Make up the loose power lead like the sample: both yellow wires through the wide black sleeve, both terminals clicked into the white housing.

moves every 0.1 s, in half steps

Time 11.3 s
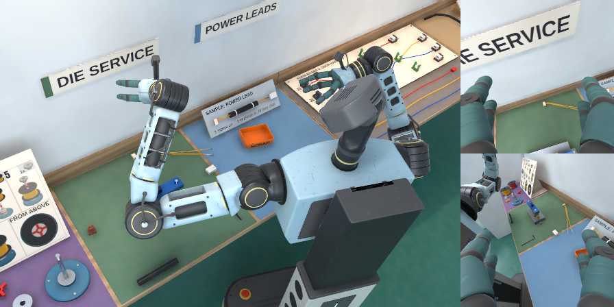C550 R587734511416544468477526594112t519434631i519566631m481566631r481434631e672772509 L463719489461559571592518536112t519566631i519434631m481434631r481566631e471746404

R501500498 L503498497
B500500503
B500501511
R503498497 B500502523
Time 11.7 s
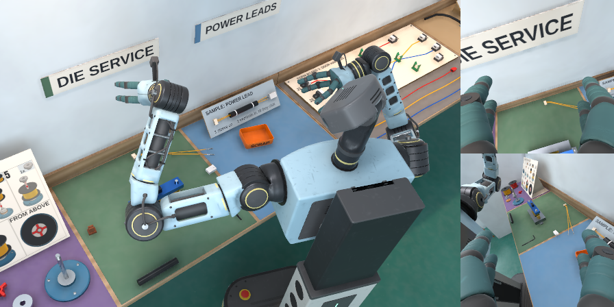C550 R585734511417544466475526593112t519434631i519566631m481566631r481434631e671772510 L461718486459559570591518537112t519566631i519434631m481434631r481566631e472746402

B500504534
L500500497 B499505545
B499506554
B499506563
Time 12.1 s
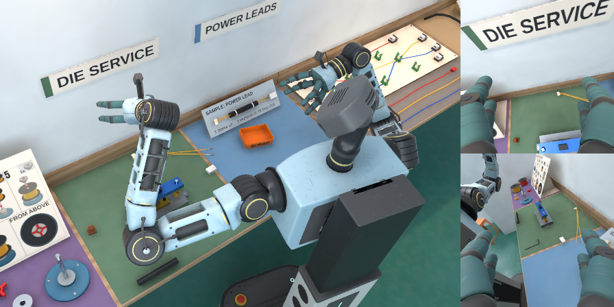C550 R571734507422544455463526589112t519434631i519566631m481566631r481434631e658772518 L452719466450559564585518549112t519566631i519434631m481434631r481566631e473746386

B499507570
R503500500 B499508576
B499508580
B499508582
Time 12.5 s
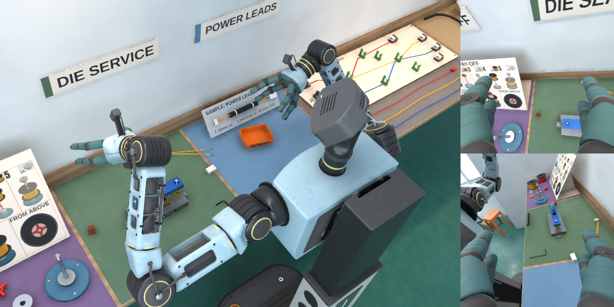C550 R550734498434544439444526579112t519434631i519566631m481566631r481434631e634772527 L443719431438559552572518567112t519566631i519434631m481434631r481566631e481746359

B498508583
B498509581
B499508579
B499508574
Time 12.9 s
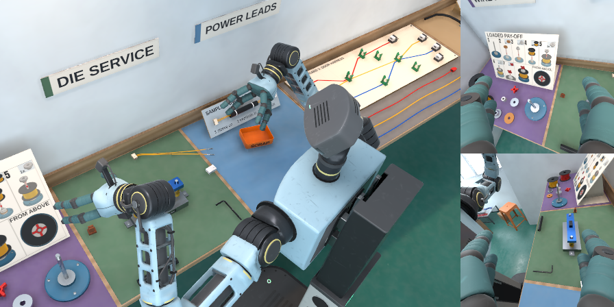C550 R531734482450544425427526564112t519434631i519566631m481566631r481434631e605772531 L442719393427559536555518582112t519566631i519434631m481434631r481566631e496746332

B499507568
B499506560
B499505552
B499504542
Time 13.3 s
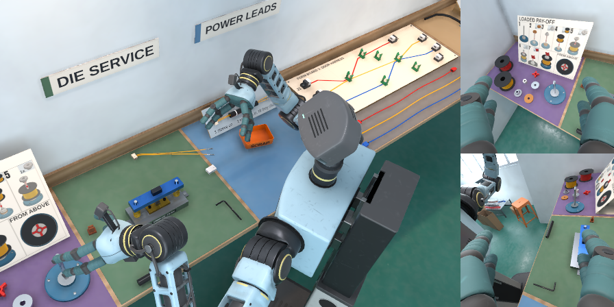C550 R519734469463544418418526551112t519434631i519566631m481566631r481434631e583772529 L447719366422559523540518590112t519566631i519434631m481434631r481566631e511746314

B500503531
B500502520
hold
hold
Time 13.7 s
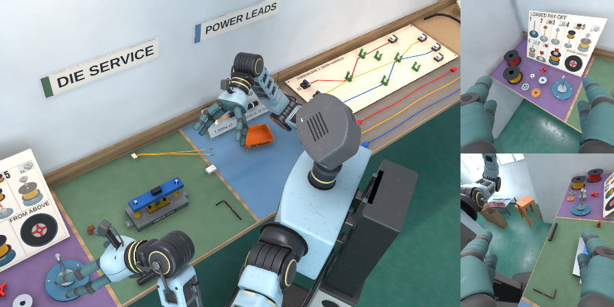C550 R516734465467544416415526547112t519434631i519566631m481566631r481434631e575772527 L449719359421559519536518592112t519566631i519434631m481434631r481566631e518746308

hold
hold
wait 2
L503500500
L502506504497502497500
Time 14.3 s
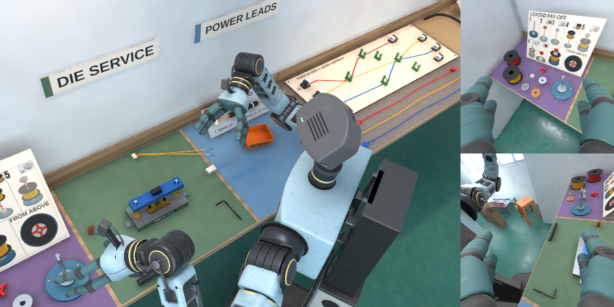C550 R516734465467544416416526547112t519434631i519566631m481566631r481434631e576772528 L449719359421559519536518592112t519566631i519434631m481434631r481566631e518746308

L501516508493508496500
L500530516487514491500e490508505
L497546521481522489500e487514510
L498560530476530485500e485516511
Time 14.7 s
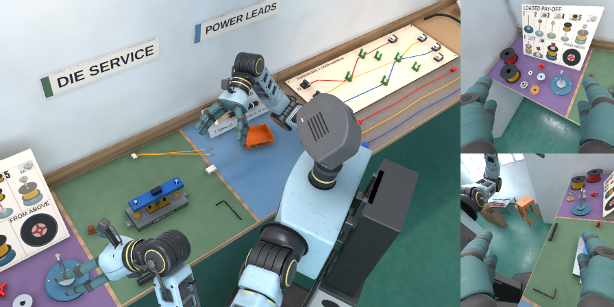C550 R517734465467544416416526547112t519434631i519566631m481566631r481434631e576772528 L449723361425563520543522587112t519566631i519434631m481434631r481566631e516747309

L500574540470538483500e484518513
L505584549467546480500e477522517
L510590556463556479500e471522522
L515596565461564478500e469522524
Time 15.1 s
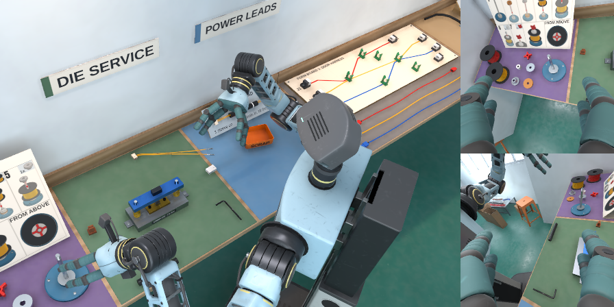C550 R516734465467544416416526547112t519434631i519566631m481566631r481434631e576772528 L449738369439575525566531568112t519566631i519434631m481434631r481566631e513751311

L523598572460572479500e468520528
L533598578460578479500e465518528
L540596579459584481500e460516534
L547592577459588481500e458512537
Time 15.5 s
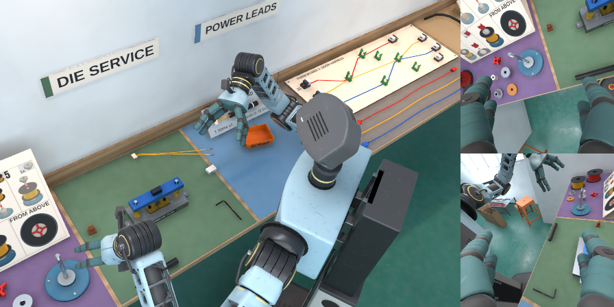C550 R516734465467544416416526547112t519434631i519566631m481566631r481434631e576772528 L454755382461588527591533524112t519566631i519434631m481434631r481566631e507754316

L551586573460590482500
L556580566463588484500e462500536
L557572556465586486500e463496534
L556564545468582486500e466496534
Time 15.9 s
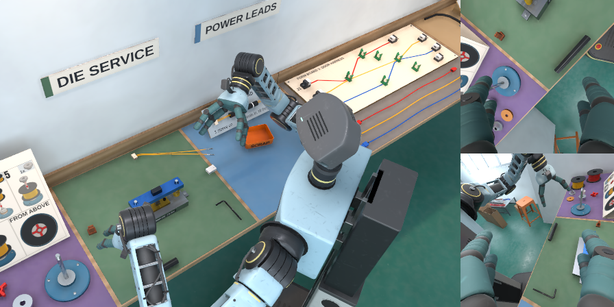C550 R516734465467544416416526547112t519434631i519566631m481566631r481434631e576772528 L463770393483597520592523468112t519566631i519434631m481434631r481566631e500754322

L550556534469574487500e467496535
L545548525473566488500e473490529
L538540517478556489500e478488523
L531530510482546490500e482488518
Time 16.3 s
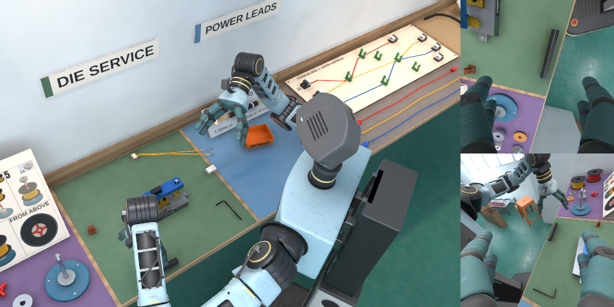C550 R516734465467544416416526547112t519434631i519566631m481566631r481434631e576772528 L470779398496600507572508431112t519566631i519434631m481434631r481566631e495753327

L525522505485534493500e486494517
L516514500490522497500e491494511
L508506499494510498500
L506502500498504499500
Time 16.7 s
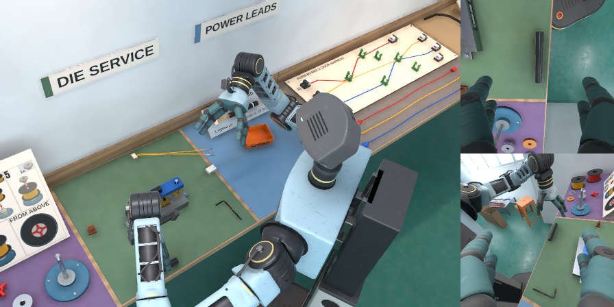C550 R516734466467544416416526547112t519434631i519566631m481566631r481434631e576772528 L473782399500600500559500420112t519566631i519434631m481434631r481566631e494751329

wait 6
L503498500
hold
hold
R491510508501504498500 Lt500492500i500508500m500508500r500491500
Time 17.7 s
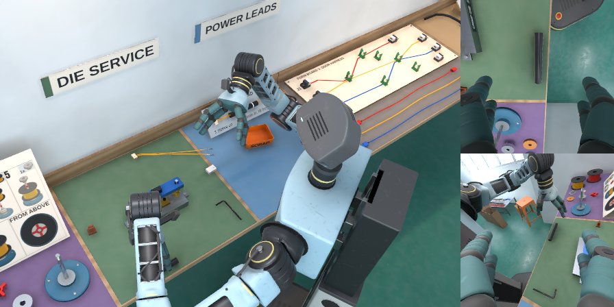C550 R516734465467544416416526547112t519434631i519566631m481566631r481434631e576772528 L474782399500600500559500419112t519566631i519434631m481434631r481566631e494751329

R474522518503510497500 L500498500t500488500i500512500m500512500r500488500e498492499
R451540529505518494500 L500502500t500489500i500512500m500512500r500488500e498488499
R432554539508524494500 L499506502500502500500t500489500i500511500m500511500r500489500e498488499
R420568548512528492500 L500512500t500489500i500511500m500511500r500489500
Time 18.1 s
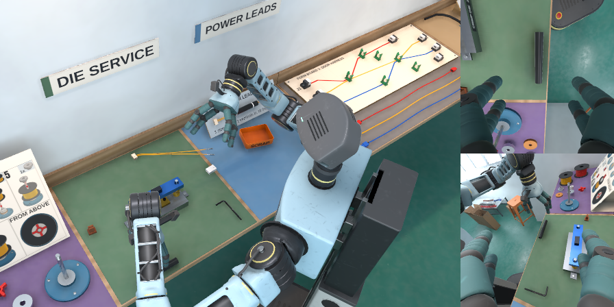C550 R507741471460547421422527556112t519434631i519566631m481566631r481434631e577773528 L473783399500600500559500419086t519551631i519448631m481448631r481551631e493750329

R415576551515530492500 L500516500t500489500i500511500m500511500r500489500
R413580552519530490500 L501520498t500489500i500511500m500511500r500489500
R415582551520528488500 L500524500t500489500i500511500m500511500r500489500
R416584549524526487500 L500526500t500498500i500503500m500503500r500497500
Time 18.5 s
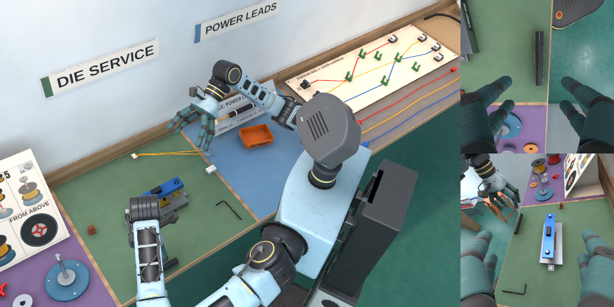C550 R492755480452558434434526570112t519434631i519566631m481566631r481434631e576772527 L473786399500600500558500419060t519537631i519461631m481461631r481539631e494750328

R417588548526526488500 L500526500t500489499i500518498m500518498r500482498
R417590548529524488500 L502524501t500498499i500503499m500503499r500497499
R419592546532522488500 L503522500t500486497i500519496m500520496r500481496
R421594546534520487500 L503520500t500502500i500497500m500497500r500503500
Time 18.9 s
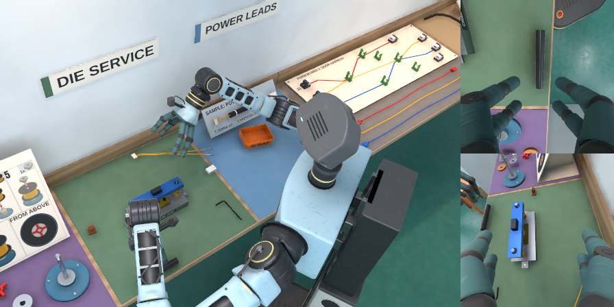C550 R477771488450571451445518582112t519434631i519566631m481566631r481434631e571771526 L473791399500600500559500419038t519528630i519473630m481474630r481526630e495751328

R424594543536518486500 L501518498
R428592541534516487500 L500514500
R434584538533514489500 L500512500
R448568530528510492500 L503508500
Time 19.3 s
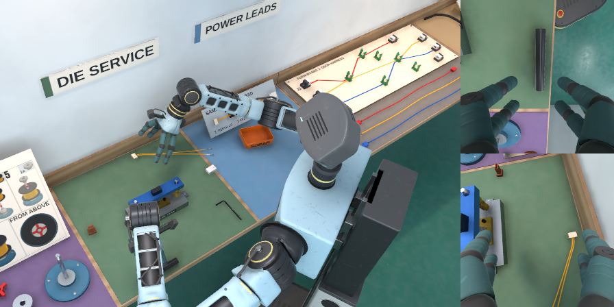C550 R465787495453583470453505588112t519434631i519566631m481566631r481434631e563768522 L473794399500600500559500419051t519534631i519467631m481467631r481533631e495752327

R463548521521508494500 L503508500
R480526512
hold
R500502503503502500500
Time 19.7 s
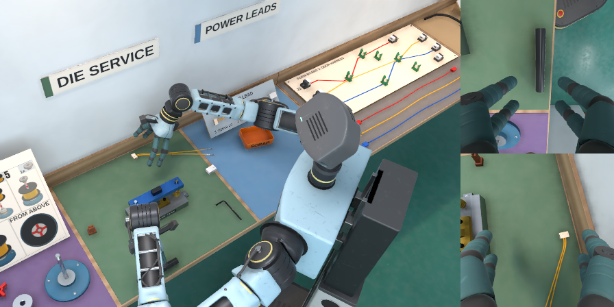C550 R461792497454586477456500590112t519434631i519566631m481566631r481434631e559767519 L473794399500600500559500419051t519534631i519466631m481466631r481533631e495752327

hold
R503498500
R501502498
R496518502
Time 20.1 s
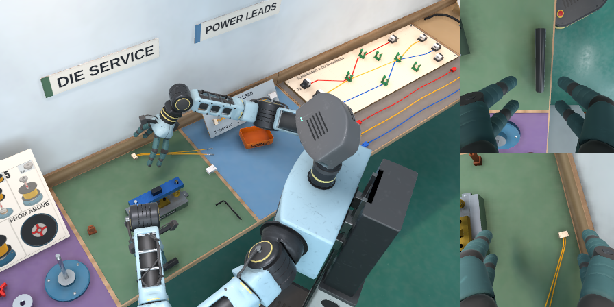C550 R461792497454586478456500590112t519434631i519566631m481566631r481434631e559767519 L473794399500600500559500419051t519534631i519466631m481466631r481533631e495752327

R490542505
R484566510
R481580510
R485582508
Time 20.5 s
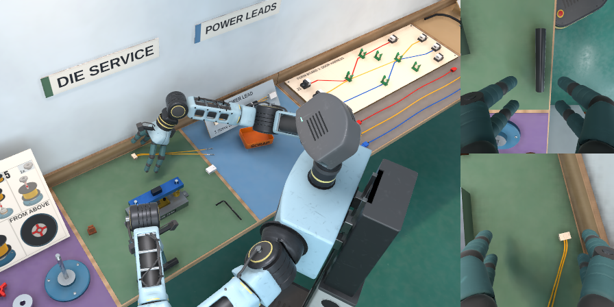C550 R458804499454586477456500590112t519434631i519566631m481566631r481434631e558769517 L473794399500600500559500419051t519534631i519466631m481466631r481533631e495752327

R493572505
R500554500
R503536500
R503518500
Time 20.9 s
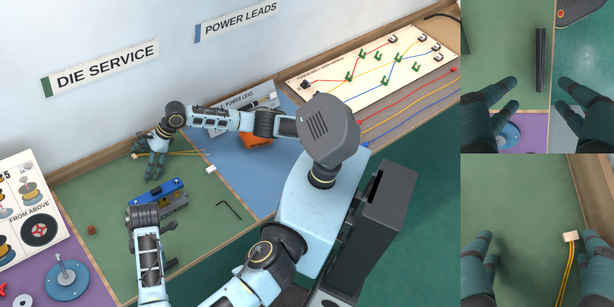C550 R457813499454586477456500590112t519434631i519566631m481566631r481434631e559773515 L473794399500600500559500419051t519534631i519466631m481466631r481533631e495752327

hold
hold
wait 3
R504498501
hold
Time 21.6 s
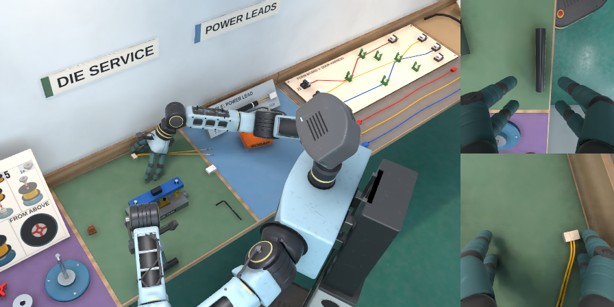C550 R457813499454586478456500590112t519434631i519566631m481566631r481434631e559773514 L473794399500600500559500419051t519534631i519466631m481466631r481533631e495752327

R504498501
R504498501
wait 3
R508500494t500512500i500488500m500488500r500512500
R514500483
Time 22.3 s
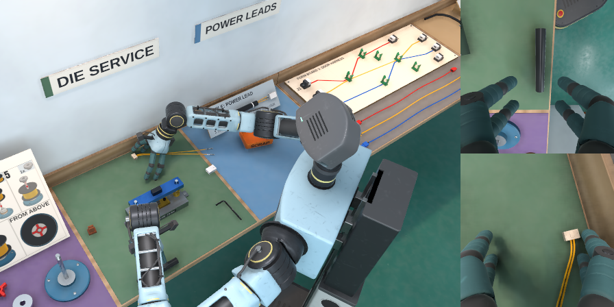C550 R457813499454586478456500590110t519437632i519563632m481563632r481437632e559773515 L473794399500600500559500419051t519534631i519466631m481466631r481533631e495752327

R522500474t500511500i500489500m500489500r500511500
R524500468t500510499i500490499m500490499r500510499
R527500465t500511500i500489500m500489500r500511500
R528500464t500511500i500489500m500489500r500511500
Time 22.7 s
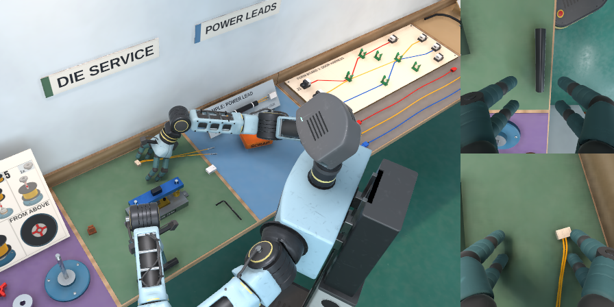C550 R461813494454586478456500590080t519453631i519549631m481549631r481452631e562775515 L473794399500600500559500419051t519534631i519466631m481466631r481533631e495752327

R526494467t500512500i500489500m500488500r500512500
R523486473t500510500i500489500m500489500r500510500e509500508
R513472482500498500500t500505500i500496500m500496500r500505500
R504464495500496500500t500503500i500495500m500495500r500504500
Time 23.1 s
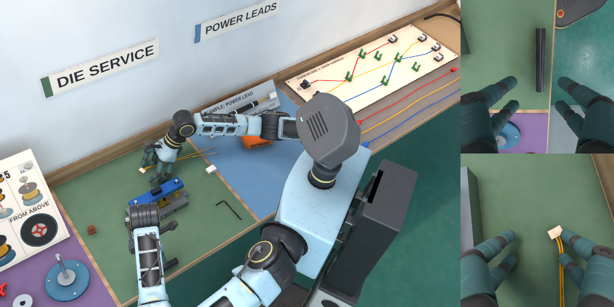C550 R465811489454586478456500590057t519465631i519537631m481538631r481464631e564776516 L473794399500600500559500419051t519534631i519466631m481466631r481533631e495752327

R489464509500490500500t500503499i500495499m500495499r500505499
R482470518500486500500t500510498i500485497m500485497r500515497
R474474525500484500500t500504499i500495499m500495499r500505499
R472478526499482502500t500497501i500502501m500502501r500497501
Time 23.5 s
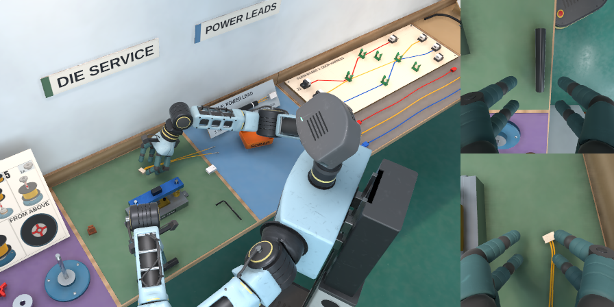C550 R462806491456586475450500587040t519472630i519528630m481528630r481473630e561773517 L473794399500600500559500419051t519534631i519466631m481466631r481533631e495752327

R473478529499482502500i500506501m500506501
R474478528499482502500
R475480526500482500500
R478482523500484500500r500499500
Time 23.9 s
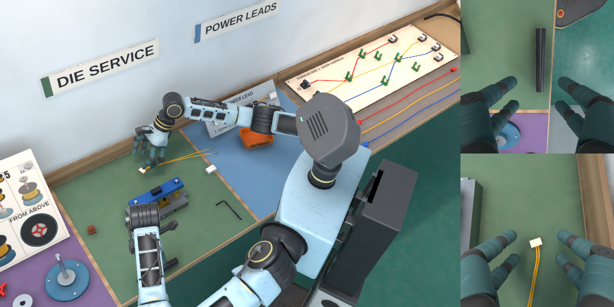C550 R457803496459586469441500581051t519466631i519533631m481534631r481467631e555768515 L473794399500600500559500419051t519534631i519466631m481466631r481533631e495752327

R486488514
hold
hold
hold
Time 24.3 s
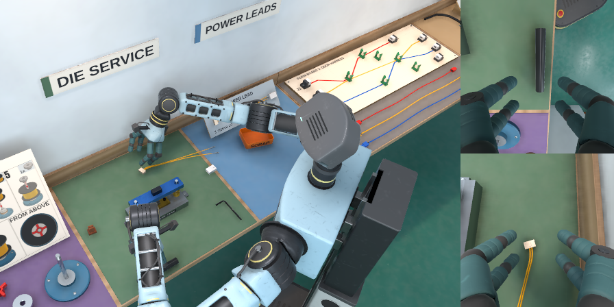C550 R454801497460586467437500578052t519466631i519534631m481534631r481466631e553765514 L473794399500600500559500419051t519534631i519466631m481466631r481533631e495752327

R502502494502490501500t500505500i500495500m500495500r500505500 L506520500497500500500t500495500i500505500m500505500r500495500
R503510487502478501500 L507544501
R502520476502462501500t500505500i500495500m500495500r500505500 L512570502496500499500t500495500
R500530469500456500500t500505500i500495500m500495500r500505500 L513582500496500499500t500495500i500505500m500505500r500495500
